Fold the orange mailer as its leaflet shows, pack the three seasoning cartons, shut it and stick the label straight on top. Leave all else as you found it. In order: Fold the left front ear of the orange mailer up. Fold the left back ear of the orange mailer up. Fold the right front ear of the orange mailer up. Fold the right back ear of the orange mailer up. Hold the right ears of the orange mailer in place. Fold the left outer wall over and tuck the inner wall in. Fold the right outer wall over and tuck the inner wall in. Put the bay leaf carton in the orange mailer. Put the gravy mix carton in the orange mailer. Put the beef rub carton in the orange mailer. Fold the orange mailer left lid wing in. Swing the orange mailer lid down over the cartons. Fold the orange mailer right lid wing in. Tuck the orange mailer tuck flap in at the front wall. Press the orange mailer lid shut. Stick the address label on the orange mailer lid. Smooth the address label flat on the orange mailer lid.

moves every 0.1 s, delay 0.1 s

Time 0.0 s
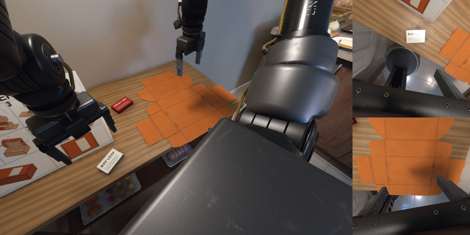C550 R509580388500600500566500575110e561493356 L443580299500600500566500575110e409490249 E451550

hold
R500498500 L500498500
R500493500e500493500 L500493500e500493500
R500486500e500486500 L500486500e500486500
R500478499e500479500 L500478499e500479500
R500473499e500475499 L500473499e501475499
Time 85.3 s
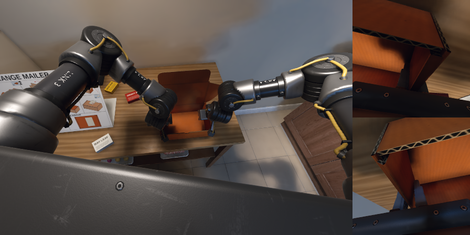C561 R534661349495588547401500489013e591567320 L476665342496590542401500490009e441565344 E508560

hold
R501502501500500500496
R501502501500500500504
hold
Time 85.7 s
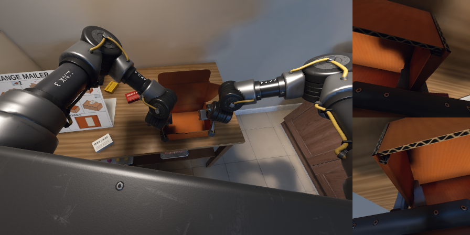C561 R534661349495588547401500489012e592567320 L476665342496590542401500490009e441565344 E508560

R500505500
R500509500
R500514500
R500518500
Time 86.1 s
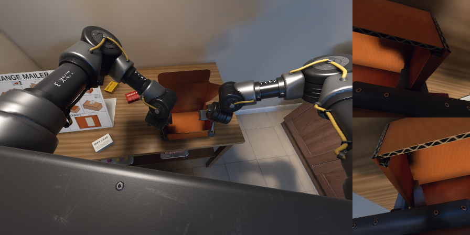C561 R534662350495588548401500489011e592567320 L476665342496590542401500490009e441565344 E508560

R500519501
R499519502e498510498
R499518503
R499517503
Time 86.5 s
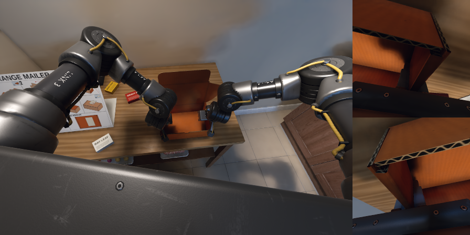C561 R535665350496590544400501491010e591569321 L476666343496590542401500490009e441566345 E508560

hold
hold
R498515504
hold
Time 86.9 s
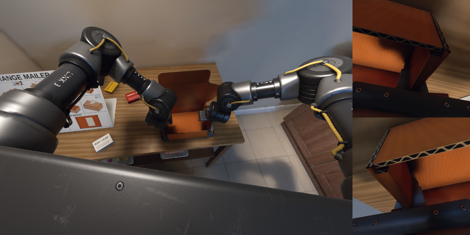C561 R535666349497590543400501491010e590569321 L476666343496590542401500490009e441566345 E508560

hold
hold
hold
hold
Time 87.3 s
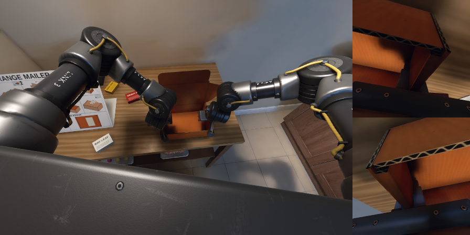C561 R535666349497590543400501491010e590569321 L476666343496590542401500490009e441566345 E508560

R498506504505498501516 L499504503504500501516
R498496503 L499498503
R498475500 L500478499e523477501
R501454496 L500457494505500500508e534452501
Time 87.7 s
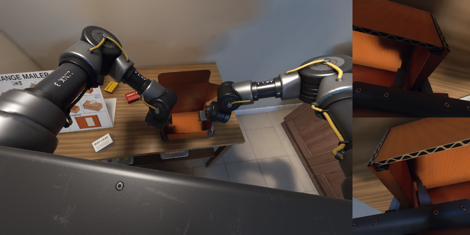C561 R534664348496590543401501490026e590568320 L476665342496590542401500489026e441565344 E508560

R504441490503501501500 L496443487503500500500e535434498
R509444487499503503503 L486448483500497500512e520439497
R517460487492510507500 L469470481495493499500
R526475490485516512500 L451493481492489497513
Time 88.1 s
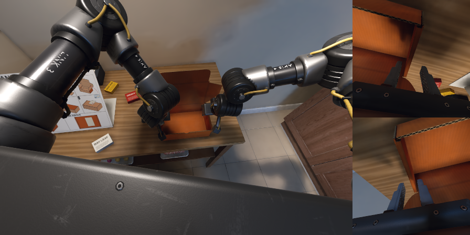C561 R536644345494589545400498492029e593554322 L473645337496590544401501488041e451545344 E508560

R532486490480521515500 L441509480490487496500
R534489490479522516504 L440513479490487496513
R535489487479521516500 L442512478489487496500e410516495
R534488486480521517500 L442511477489488496512e398520485
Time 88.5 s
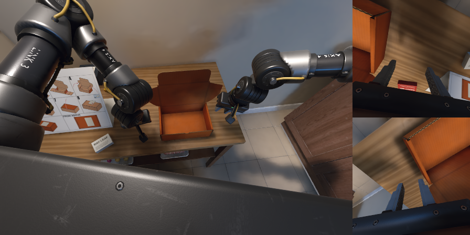C561 R550637340484596521406479525033e616548309 L450648328494595530405504470068e422545345 E508560

R532489489480521517500e541497466 L442512478490488496500e390526472
R529490492479522516505 L441513478490487496513e390526457
R523489500479521516500 L442511480490487496500e395521443
R517492505479521516500 L440513478490487496512e402516432
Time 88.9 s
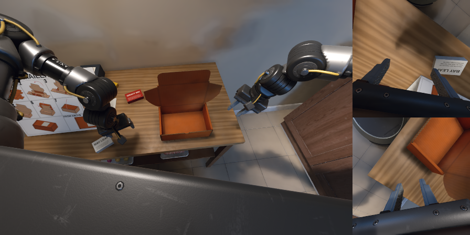C561 R561634337466594503423471556038e629548298 L428653320496599516411504454093e381555330 E508560

R508493513480521516500 L440512478490487495500
R501492519480521516504 L445510480491488496500
R494493526480522516500 L463507487494492497500
R489495531479522516500 L484504494
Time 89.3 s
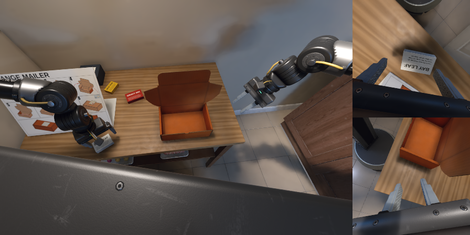C561 R563630342449585492445474579042e630550297 L409656313499600505419502442105e358556310 E508560

R487495535480522516500
R486496537480521517504
R486495536480522517500
R485495532481520515500
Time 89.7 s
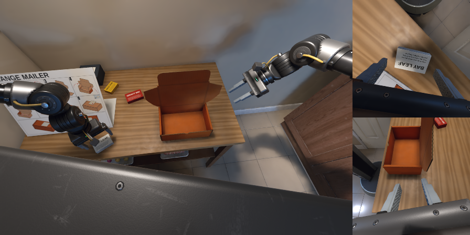C561 R558628355429569489474489596046e623557302 L407657312500600504420502441105e354556304 E508560

R489496522487514510500
hold
hold
R502500499
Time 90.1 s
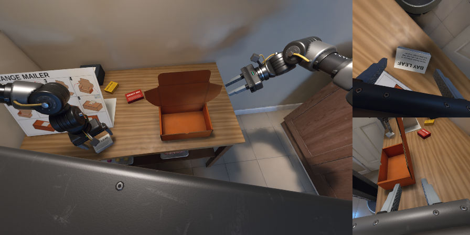C561 R554627363420559491490503600046e617563307 L407657312500600504420502441105e355556304 E508560

hold
hold
hold
L499500499
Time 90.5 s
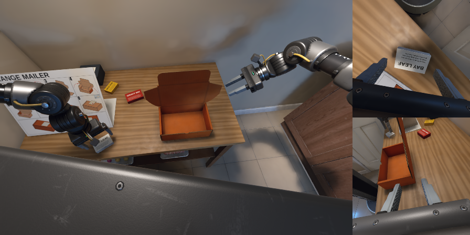C561 R555627362420559491490502600046e617563307 L407657312500600504420502441105e354556304 E508560

R499500500 L498499497
hold
R500500500
hold
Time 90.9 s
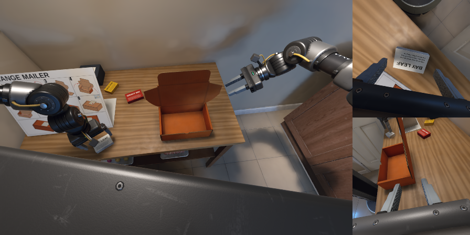C561 R554627363420559491490502600046e617563307 L407657312500600504420502441105e354556304 E508560

hold
L501511501498500500497
L501521501
L500527501497500500500
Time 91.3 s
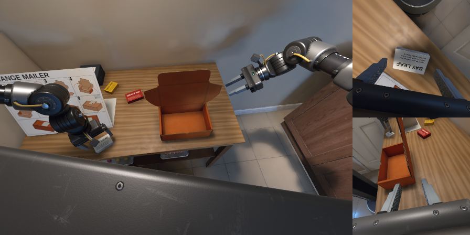C561 R555627363420559491490502600046e617563307 L407660312500600502420501441102e355558305 E508560

L500525501498500500497
R499500500 L500517500498500500500
hold
L500501500
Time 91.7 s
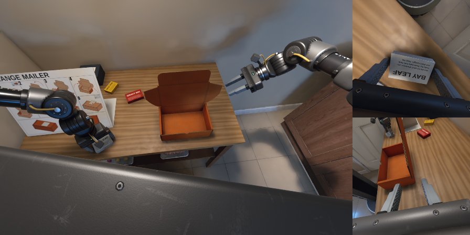C561 R554627363420559491490502600046e617563307 L407667312500600499420499441099e357562306 E508560

L500500500500500500497
R501500499
L500500500500500500497
hold
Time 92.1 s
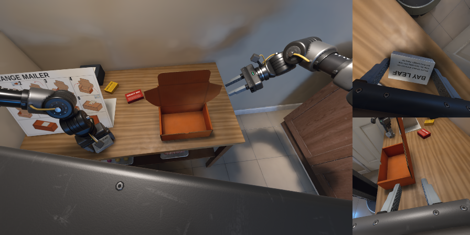C561 R555627362420559491490502600046e617563307 L407667312500600499420499441093e357562306 E508560

L501500500500500500497
hold
L500500500500500500497
hold
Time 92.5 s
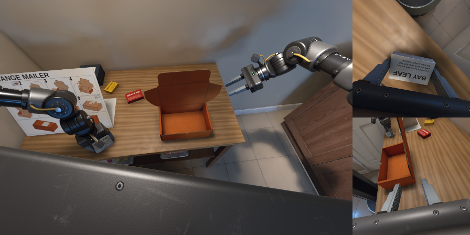C561 R555627362420559491490502600046e617563307 L407667312500600499419499441086e357562307 E508560

L500500500500500500497
hold
L500500500500500500497
hold
L500496500500499500497
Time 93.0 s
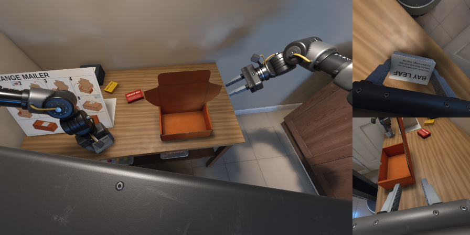C561 R555627362420559491490502600046e617563307 L407667312500600499419499441084e357562307 E508560

L502477500500496500500
L507457502500492500497e497476502
R499499500 L524456506501488500500e514475522
R500500500 L542468509500485501500e536485544
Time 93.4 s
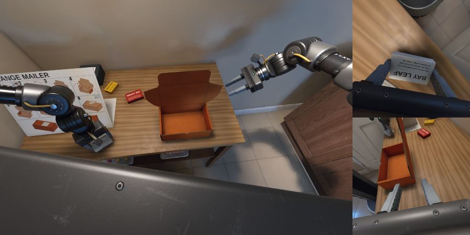C561 R555627362420559491490502600046e618563307 L409657313500600499424500435084e357555308 E508560

L556481513499485501500e553491558
R502501501 L560486515499485500500
R500500500 L560489514500485500500
L560488512500484500500
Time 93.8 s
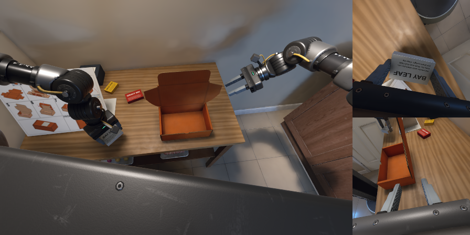C561 R555627362420559491490502600046e617563307 L426650317500600499436499423084e373553324 E508560

R499499499 L560488512500484500500
L561488514500485500500e567489530
L561489514500485500500e565487525
R501500500 L561489515500485500500
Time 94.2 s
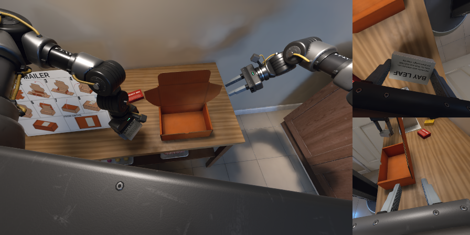C561 R555627363420559491490502600046e617563307 L449646322500600499453499412084e398550339 E508560

L561490514500485500500
L561491513500485499500
L561495513500485499500
L561498514500485500500
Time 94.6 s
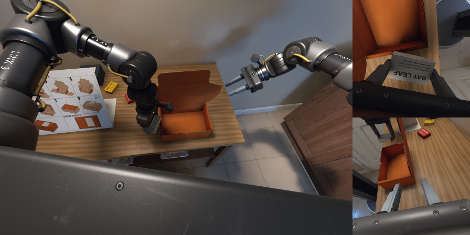C561 R555627362420559491490502600046e617563307 L475642328500600499474499404084e426547345 E508560

L562501514500485500500
L562501514501485500500e557502497
L561502514501485500500e556504494
L560503514501486500500e555505490
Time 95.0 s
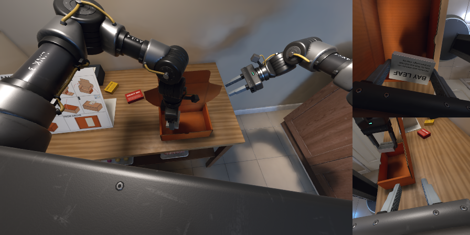C561 R555627362420559491490502600046e617563307 L498642333500600499493499400084e447548344 E508560

L556514513500487499500e550514488
L549526512501490499500
R499500500 L536542510501494499500
L523551508
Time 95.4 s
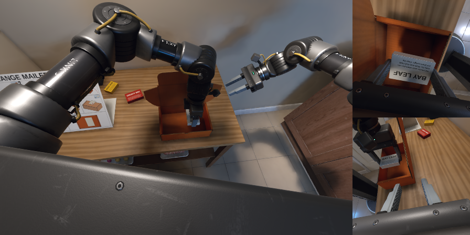C561 R555627363420559491490502600046e617563307 L519649338500600499509499400084e465556339 E508560

L511550505
L503541502500500500500
R500500500 L500525501
hold
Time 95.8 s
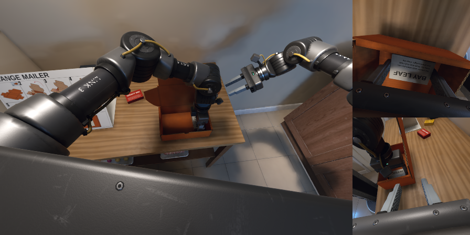C561 R554627362420559491490502600046e617563307 L523664339500600499510499401084e470565336 E508560

hold
L499501500
hold
L499501500501500500511
hold
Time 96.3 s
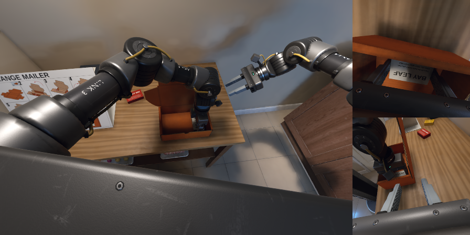C561 R555627363420559491490502600046e617563307 L523667339500600499510499401084e471567335 E508560

hold
L499500500
L498488499500502500500
L497466497500505500500e492472508
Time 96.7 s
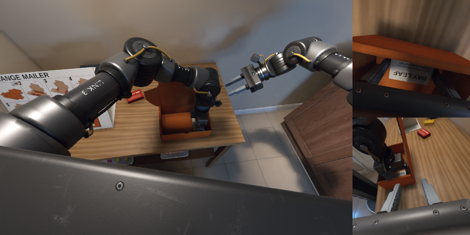C561 R555627363420559491490502600046e617563307 L523667339500600500510500401095e471567335 E508560

L494447496500508500500e488457511
L490440494500511500500
L479448491499513500500
L463464489499514500500
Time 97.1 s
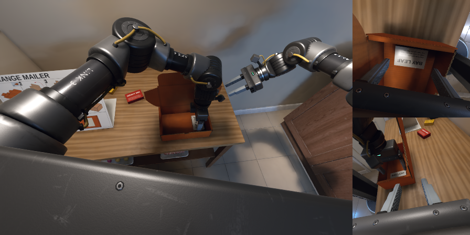C561 R555628363420559491490502600046e617563307 L521652338500600500501500400095e467555339 E508560

L448478488499514500503
L441488488500514500500
L439491487500514500504e447486509
L439492487499513500500
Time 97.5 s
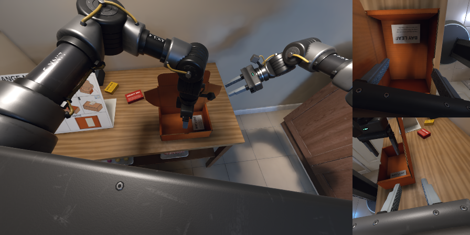C561 R555628362420559491490502600046e617563307 L505641334500600500483500401098e450547344 E508560

L440492487499513501500
L440492487499513501500
L439492488500513501500
L439492488500513500503
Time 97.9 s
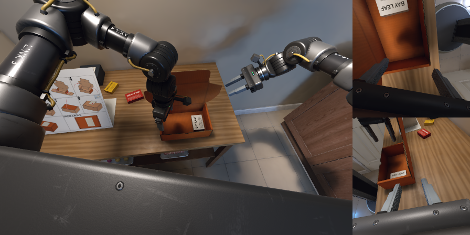C561 R555627363420559491490502600046e617563307 L482637329500600500466500406099e430542345 E508560

L439492492499513500500e438489489
L440490499499514500500e437489483
L443488512500515500500e436489478
L451487526500515500500e444489477
